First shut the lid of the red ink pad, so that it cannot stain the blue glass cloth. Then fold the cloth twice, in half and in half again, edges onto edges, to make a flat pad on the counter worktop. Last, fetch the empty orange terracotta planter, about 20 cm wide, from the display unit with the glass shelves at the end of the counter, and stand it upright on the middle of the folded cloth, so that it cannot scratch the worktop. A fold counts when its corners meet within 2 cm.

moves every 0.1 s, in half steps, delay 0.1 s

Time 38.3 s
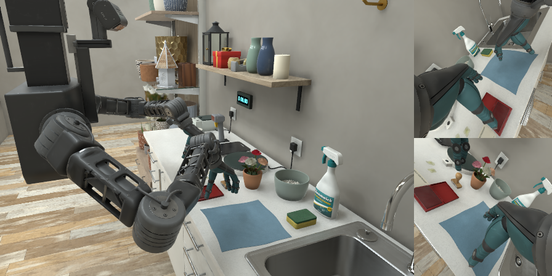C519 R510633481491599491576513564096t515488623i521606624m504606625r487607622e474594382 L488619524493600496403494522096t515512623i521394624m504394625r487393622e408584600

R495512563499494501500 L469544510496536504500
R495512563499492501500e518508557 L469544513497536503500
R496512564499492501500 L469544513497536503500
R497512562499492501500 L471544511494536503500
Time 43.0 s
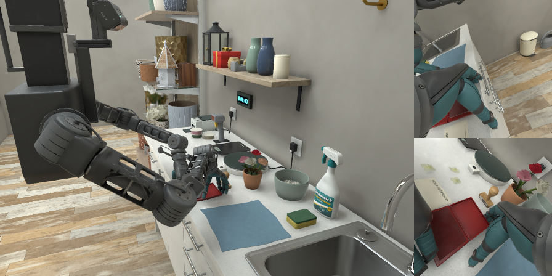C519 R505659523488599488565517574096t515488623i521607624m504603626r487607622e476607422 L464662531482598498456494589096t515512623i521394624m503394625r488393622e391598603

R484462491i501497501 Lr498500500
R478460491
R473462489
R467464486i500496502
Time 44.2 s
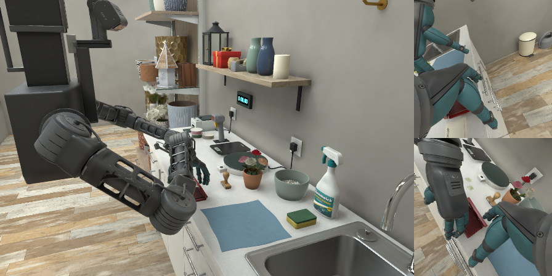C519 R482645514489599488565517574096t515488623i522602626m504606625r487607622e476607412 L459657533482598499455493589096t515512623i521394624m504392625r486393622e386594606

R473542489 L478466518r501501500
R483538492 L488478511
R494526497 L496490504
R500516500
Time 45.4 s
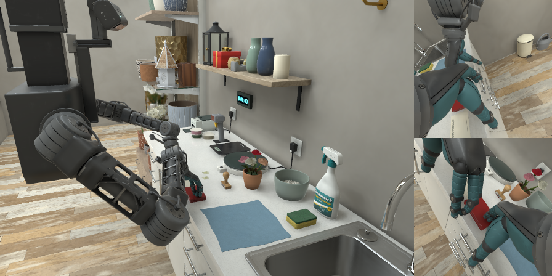C519 R476657512490599489565515574096t515488623i521605624m504603625r487607622e471612408 L455649538481598499455493589096t515512623i521394624m504393625r487394622e381590609

R500508494t500505501i500495501m500495500r500494500 L500498500500498500500t500495501i500505501m500506500r500506500
R505492488t500512501i500488501m500489500r500488500 L508498497501490499500t500489501i500512501m500512500r500512500
R512476481t500514501i500486501r500488500 L519496493500480497500t500485501i500514501m500512500r500512500
R528460469499502501500t500513500i500489500m500488500r500488500e516474474 L529494486500472497500t500487500i500512500m500512500r500512500
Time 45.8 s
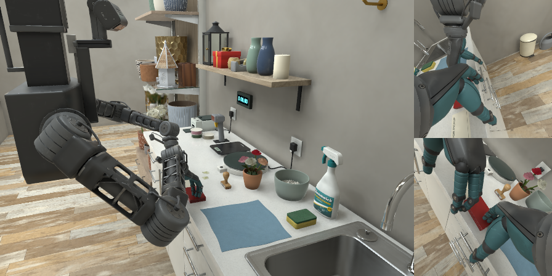C519 R477656511489599488565516574085t515496624i521596626m504596625r488598622e472612408 L456649537482598498451493587086t515504624i521404626m504402625r487402622e381590609

R543460458500506500500t500512500i500489500m500488500r500488500e515468460 L536492484501466496500t500488500i500511500m500512500r500512500
R556474450501512499500t500513500i500489500m500488500r500488500 L540492482503464494500t500487500i500511500m500512500r500512500
R561492447503516497500t500513500i500489500m500488500r500488500 L542494481503462494500t500487500i500511500m500512500r500512500
R564502447501518496500t500503500i501500500m500499500r500494500 L547496478501462496500t500497500i500501500m500501500r500505500
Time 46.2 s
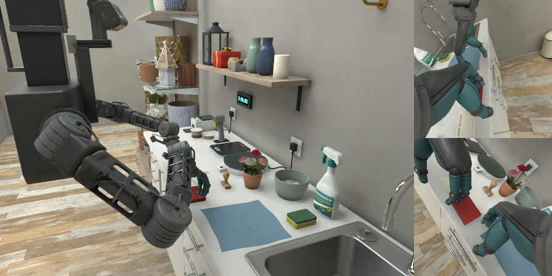C519 R486650502489599489570515570055t515512624i521582626m504582625r488583622e474607400 L464647534486599495431494572056t515488624i521418626m504417625r487417622e383591609

R565506449501516496500t501512498i500494499m500497499r500494500 L555498475501462496500t500489498i500506499m500503499r500505500
R567506450503516497500t500502500i500496500m500497500r500497500 L568502473504462496500t500501500i500501500m500502500
R565506449503516497500t500499500i500498500m500499500 L575506468504462496500t500490499i500508499m500505499
R565506449501518496500t500509499i500494499m500496499 L579508463504462496500t500501500i500502500m500504500e569524457
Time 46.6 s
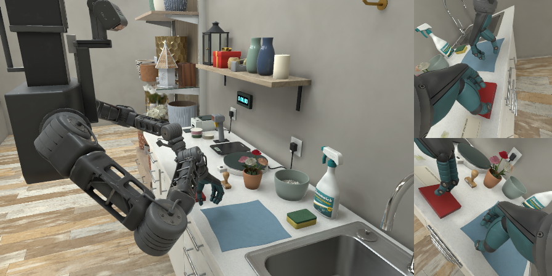C519 R500651491490599492578512561041t516520624i521576625m504577625r488576622e472604390 L477647528490599494413494550044t515481624i521423625m504421625r487424622e391595604

R564506447503518494500t500499500i500499500m500499500 L579508463504462496500t500492499i500505499m500502500e570520453
R565506449503516494500t500508499i500495499m500497500 L579508463506462497500t500504501i500499501m500502501
R565506449501516496500t499495501i500502501m500500501 L579508463506462497500
R565506449503516497500e496482475 L579508463504462496500
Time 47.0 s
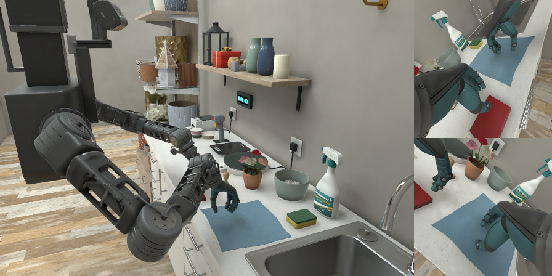C519 R514652479493600495586509551035t515523624i521573625m504575625r488576622e470601383 L494649520494600495403495524038t515478624i521426625m504424625r487424622e406600594

R564506450504516496500 L579508463504462496500t500502500i500499500
R565506449503516494500t500498500i500501500 L579510463506462497500
R564506447501516496500 L579508463506462497500
R563506452503516497500 L575508465504464496500
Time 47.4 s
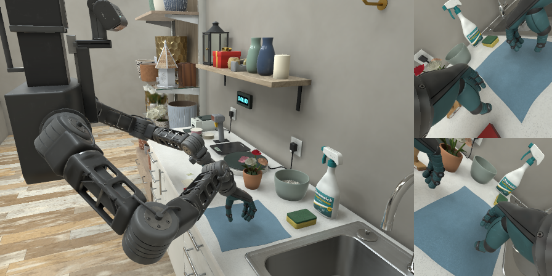C519 R528653468495600497591505540041t515519624i521575626m504575625r488576622e469598378 L511651513497600498400497495041t515482624i521425626m504425626r487424622e419603578

R557506455503516497500 L569508468503466497500
R543504464501512496500 L555506475503472497500
R531502474501508496500 L540504482504480498500
R516504488 L521504492
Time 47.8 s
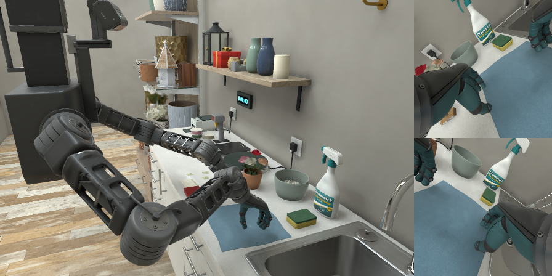C519 R539654460498600499595502531041t515519624i521575626m504575625r488576622e468597375 L524652506500600499404500473042t515482624i521425626m504425626r487424622e430603561

R506502497500502500500
hold
hold
R498518490500502497500 L498524493
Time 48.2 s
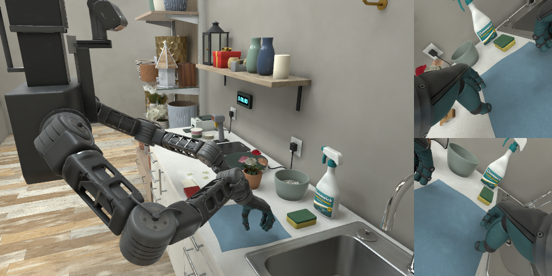C519 R540654459498600499596502529041t515519624i521575626m504575625r488576622e468597375 L526652506500600501404500471042t515482624i521425626m504425626r487424622e432602557

R496538483501504496500 L498548487497502500500e497510489
R494544486 L497552489
R498534496 L500538497500502500500
R501522501 L501524501
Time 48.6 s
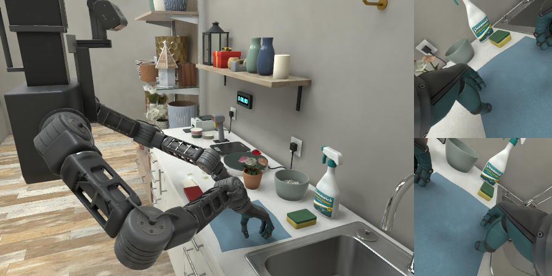C519 R540661456500600500596500528041t515519624i521575626m504575625r488576622e466598374 L526661504499600499404499472042t515482624i521425626m504425626r487424622e431604555

R499516501 L500514500
R499512501 L500510497
R500508503 L501506496
R497508503 L500506497
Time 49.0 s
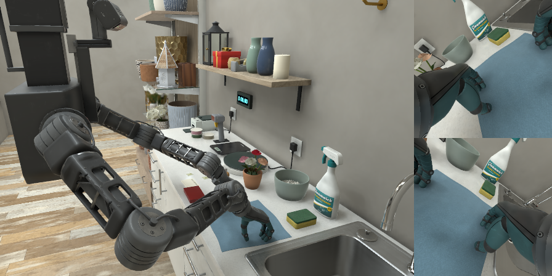C519 R540664456500600500596500528042t514518624i521575626m504575625r488576622e466600375 L526663504500600500404500472041t515482624i521425626m504425625r487424622e431605554

L497506500
Rt501501500
Lm499499500
Rt501505500i500495500m500495500r500495500 Lt500495500i500505500m500505500r500505500
hold
Ri500494500m500495500r500495500 L497508500t500495500i500506500m500505500r500505500
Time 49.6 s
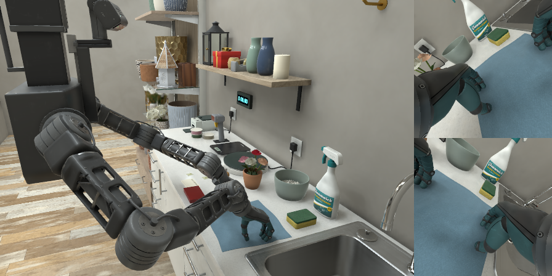C519 R540664457500600500596500528041t514519624i521574626m504574625r488575622e466600375 L526663503500600500404500472040t515481624i521426626m504426625r487425622e431605553

Rt501504500i500494500m500495500r500495500 Lt500496500i500506500m500505500r500505500
R496510499t501504500i500494500m500495500r500495500 Lt500496500i500506500m500505500r500505500
Ri500494500m500495500r500495500 Lt500496500i500506500m500505500r500505500
Rt500504500i500494500m500495500r500495500 L494510500t500495500i500506500m500505500r500505500
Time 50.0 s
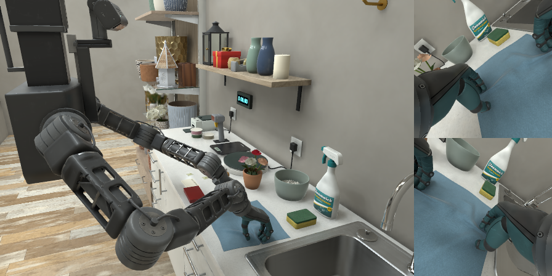C519 R540664457500600500596500528029t515523624i521567626m504567625r488568622e466600375 L527663503500600500404500472028t515477624i521433626m504433625r488432622e431605553

Rt500504500i500494500m500495500r500495500 Lt500495500i500506500m500505500r500505500
Rt500505500i500494500m500495500r500495500 Lt500495500i500506500m500505500r500505500
Rt500505500i500494500m500495500r500495500 Lt501495500i500506500m500505500r500506500
Rt500505500i500494500m500495500r500495500 Lt501495500i500506500m500505500r500506500
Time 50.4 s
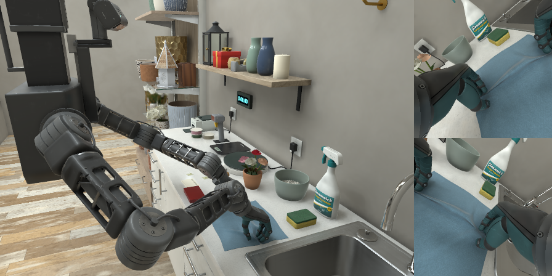C519 R540664457500600500596500528019t515526624i521560626m504561625r488562622e466600375 L527663503500600500404500472017t514472625i521440626m504439625r488438622e431605553

Rt500505500i500494500m500495500r500494500 Lt500494500i500506500m500505500r500506500
Rt500505500i500493500m500495500r500494500 Lt500494500i500506500m500505500r500506500
Rt500505500i500493499m500495500r500494500 L493508502t500494500i500506499m500505500r500506500
Rt500506500i500494499m500495500r500494500 Lt500494500i500506499m500505500r500506500
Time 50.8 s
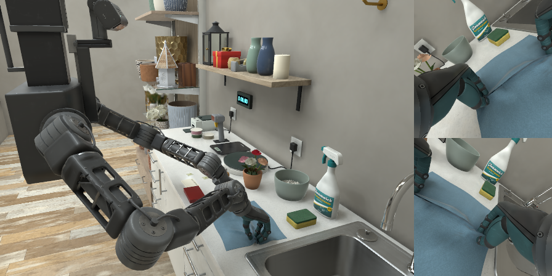C519 R540664457500600500596500528007t515531624i521553626m504555625r488555622e466600375 L527663503500600500404500472005t515466625i521447626m504446625r487446622e431605553

Rt501506500m500495500r500494500 L496510502t500494500m500505500r500506500
R497510497t501506500m500495500 Lm500505500
R497510497t501508498i500497499m500498499 Lt501485495i499509497m500504498
Rt502520493i499490496m500495497 L494510503t503472489i498515494m501508496
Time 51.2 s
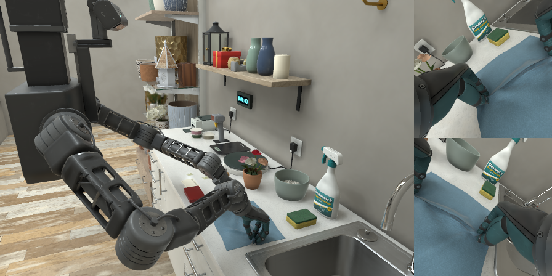C519 R540663457500600500596500528000t515534625i521549625m504549626r487548622e466600375 L527663503500600500404500472000t515464626i521451625m504450626r487453622e431605553

Rt504531487i498483492m501492495 Lt505464483i498520490m501510494
Rt504534484i497481490m501490494 Li497520490
Lt504465483
hold
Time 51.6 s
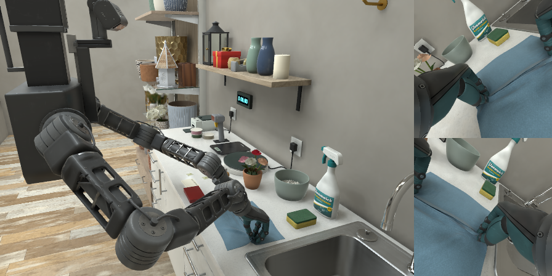C519 R540664457500600500596500528000t515536625i521549625m504549626r488547622e466600375 L526663503500600500404500472000t514463625i522451625m504451626r487453622e431605553

hold
Rm501491495
hold
R500496500500498497500 L496496502501498499500
R503474503501496493500 L496474502504494493500
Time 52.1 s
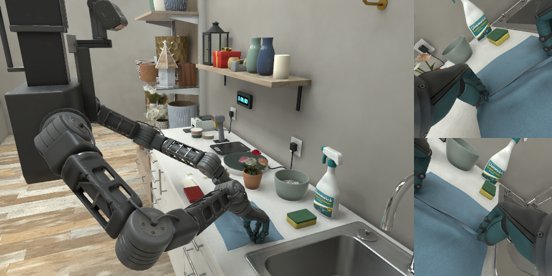C519 R540664457500600500596500528000t515537624i522550625m502547624r488547622e466600375 L526663503500600499404500472000t514463625i521451625m504451626r487453622e431605553

R510446504504492487500 L499444501506492487500
R519420506506488484500 L503420500506490484500
R523410507506490481500 L509410502507490480500
R523410510509492478500 L514410505507492477500e511474515
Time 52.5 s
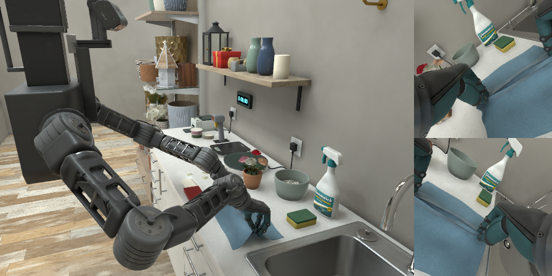C519 R542654458508600503594492533000t515537624i522550625m503546624r488547622e465597372 L526653503508600503406508467000t514462625i521451625m504451626r487453622e431603555

R525414512509496475500 L519414509510496477500e513470515
R530416514510498474500 L527416511512498475500e513470512
R540428515511500473500 L539430516511500473500e512476505
R552448520511500473500 L552450520511500473500e510480498
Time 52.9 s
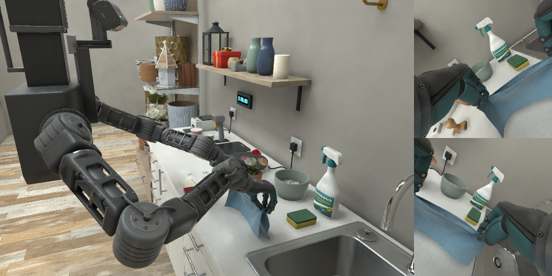C519 R548635461525596509590474536000t515538624i522550625m503546624r488547622e466593370 L531634505525596510410527465000t514462625i521451625m504451625r487453622e433598558

R552472523512500475500 L552472523510500477500e508486494
R546488520509500481500 L545488519507500480500e507492493
R530500511505500488500t504531485 L530498511504500487500
R512502505503500494500 L513502504503500494500
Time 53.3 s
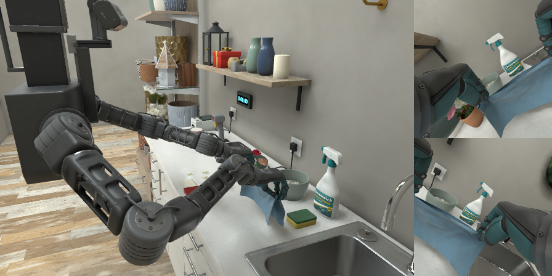C519 R560627465541590516584456533000t515538624i522550625m503546624r488547622e467596374 L542626510542589517417545467000t514462625i521451625m504451625r487453622e435594557

hold
R500500500
hold
hold
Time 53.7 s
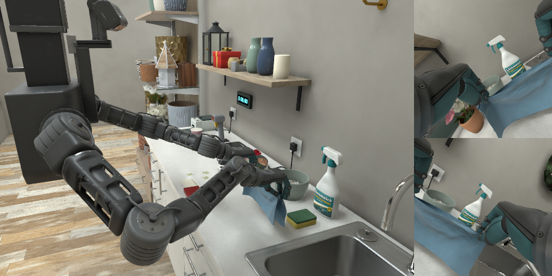C519 R561627466543589517582454532000t515538624i522550625m503546624r488547622e468597375 L544626510544588518418547468000t513462625i521451625m504451625r487453622e436594557

hold
hold
hold
hold
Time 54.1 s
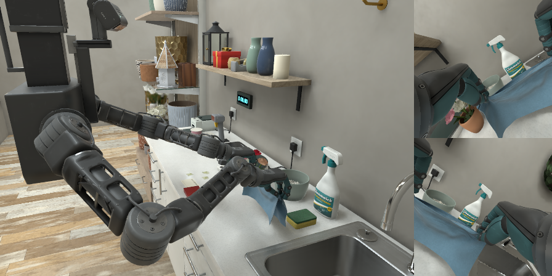C519 R562627466543589517582454532000t515538624i522550625m503546624r488547622e468597375 L544626510544588518418547468000t513462625i521451625m504451625r487453622e436594557

hold
hold
hold
hold
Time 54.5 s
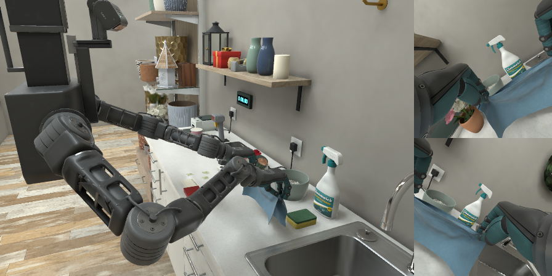C519 R562627466543589517582454532000t515538624i522550625m503546624r488547622e468597375 L544626510544588518418547468000t513462625i521451625m504451625r487453622e436594557

hold
hold
hold
hold
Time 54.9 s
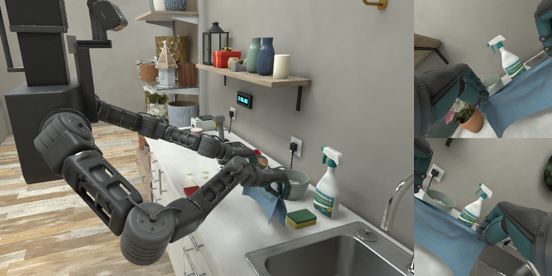C519 R562627466543589517582454532000t515538624i522550625m503546624r488547622e468597375 L544626510544588518418547468000t513462625i521451625m504451625r487453622e436594557

R490516496501500496500 L491516495500500497500
R478532491503500494500 L480532490501500496500
R460542485502500491500 L461544484503500494500
R451540480504500490500e463510466 L452544478502500491500
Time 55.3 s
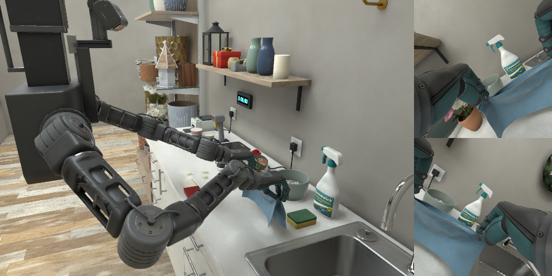C519 R560630465545587518581452532000t515538624i522550625m503546624r488547622e465598374 L542630509545587518419549468000t513462625i521451625m504451625r487453622e434597557

R442542477504500493500 L445542477502500491500
R441540476504500493500 L441540476504500493500
R441540476503500494500 L441540476503500494500e481528507
R444542476503500494500 L444542476503500494500e483524504
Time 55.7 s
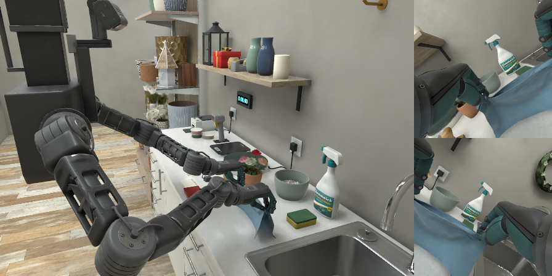C519 R548639461551584520578446531000t515538624i522550625m503546624r488547622e457601366 L531638505550584519422554469000t513462625i521451625m504451625r487453622e429604559

R447544479 L445544477e482526500
R447546479501500496500 L445546477503500497500e481528497
R449548478 L448550480e481528494
R451550480 L451550480e480528493
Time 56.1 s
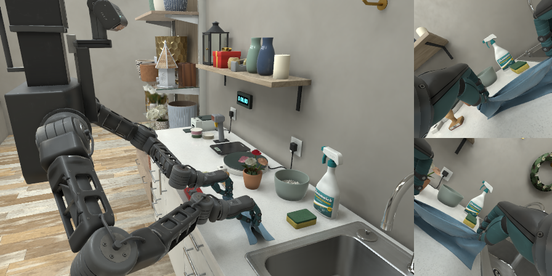C519 R536648456554582521576442530000t515538624i522550625m503546624r488547622e448602361 L519647500553582521424557470000t513462625i521451625m504451625r487453622e425609559

R452546481 L452548481e481524491
R455542481 L455544481e483522492
R462534485 L461532484
R473522489 L471520487
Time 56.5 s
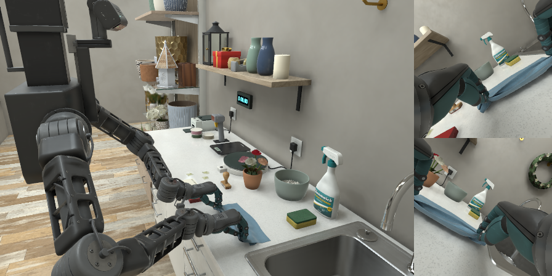C519 R526658452554581521576442530000t515538624i522550625m503546624r488547622e442603357 L508658496553582521424557470000t513462625i521452625m504451625r487453622e421615558

R485510492 L486510495
hold
hold
hold
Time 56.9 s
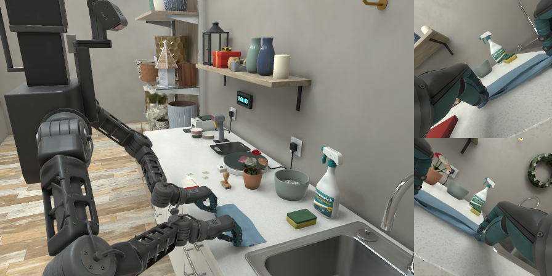C519 R522661450554581521576442530000t515538624i522550625m503546624r488547622e440603356 L505660494553582521424557470000t513461625i521453624m504451626r487453622e420617557

R500500503500500503500t504530486i497481491m502494497r500501500 L500498500t506468485i498517492r500499500
Rt502515495i498496498m501505501r498512503 Lt504480491i499506497m500500498r499492501
R499498501t500481503i500527504m499530505r497537504 L500498500t502506499i501483503m500486500r499478501
Rt500459501i500545501m499546502r497545501 L499498499500498500500t502522500i501467502m500475500r499471500
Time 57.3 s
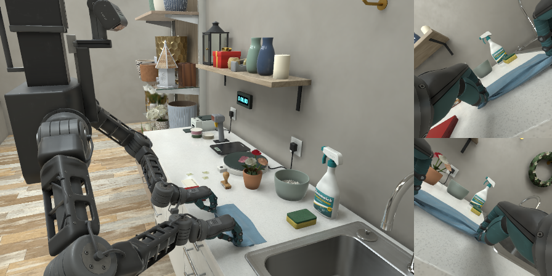C519 R522661450553582521576443530000t515538624i521551626m503548625r487550623e440603356 L505660494553582521424557470000t513460625i521453624m504450625r487451622e420617557

R493500496t500455501i500542500m501545499r500538497 L493498496t501532501i501470500m501472500r500479499
R488500495t500466497i499523497m502526497r503520496 L487498494499500501500t500523501i499482499m501482500r502491499
R474506490499500504500t500469495i500512497m502512498r503510497 L478498491t500509500i499493499m500492500r501493499
R465508488497500506500t500469493i500506498 L468498490497500506500t500504500
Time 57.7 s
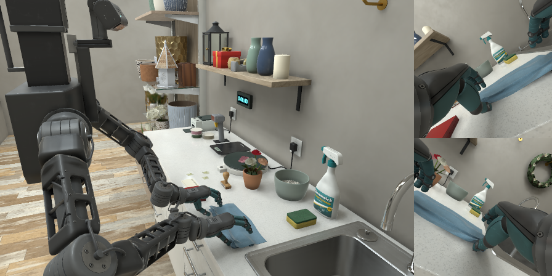C519 R522658450554581521576442530069t516512628i521595627m503597626r486597623e440601355 L504659494553582521424557469046t515483624i522422626m504421625r487425622e419617557

R464500486495500512500t500469492i500504499 L468488487496500510500t500504500
R467490486492500517500t499470491r500501500 L473476491494500516500e505494510
R477472490490500526500t499475491 L481458494491500525500t500501500e511486512
R490454496487498529500t499492497 L489446503489500530500t500499500e511482515
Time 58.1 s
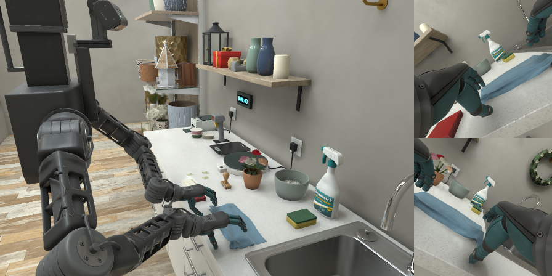C519 R515657448547586519580449531096t515486622i521601625m504601626r487601622e441595352 L498657491547586518420551468053t515488624i521420626m504420626r487419621e419617558

R500460508486488525500t500510504 L489446536491498522500e495482538
R505480515485476519500t500516506 L481458575e476484568
R504490522488472516500t500514505 L472466596499496504500e466484582
R507490522489472515500 L472466599499496501500e460480583
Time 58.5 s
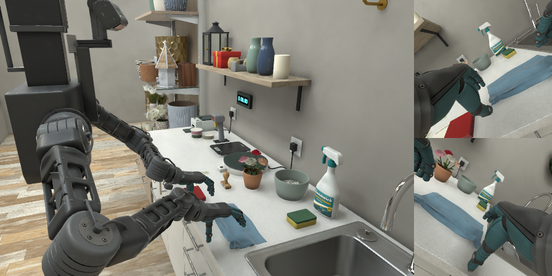C519 R514650448529595513585468542096t515485622i521601625m504601626r487602622e446586351 L494647498534593514414536465052t515487624i521420626m504420626r487419621e418614567

R509490519489472515500t500503501 L475464596499494501500e456476579
R509490519489472515500 L474466595e453472576
R510494522489472515500 L474466595500496503500e448470572
R511494524489472515500 L475464596499496504500e445466569
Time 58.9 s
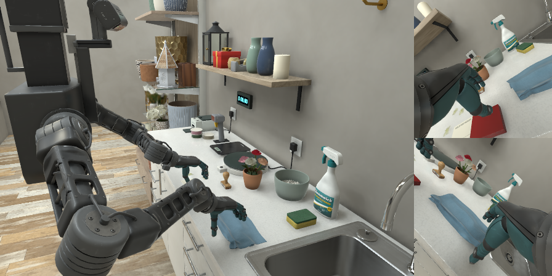C519 R515648453517598510577481561093t515493624i521601625m504601626r487602622e450584353 L488639519532594514414535462052t515487624i521420626m504420626r487419621e409609584

R513494525488474513500 L475464593497496503500e441462565
R513498525488472513500 L474466595499496501500e437460561
R508500524492470509500 L474466595500496503500e434456559
R510500522496468504500 L475464596500496503500e430452553
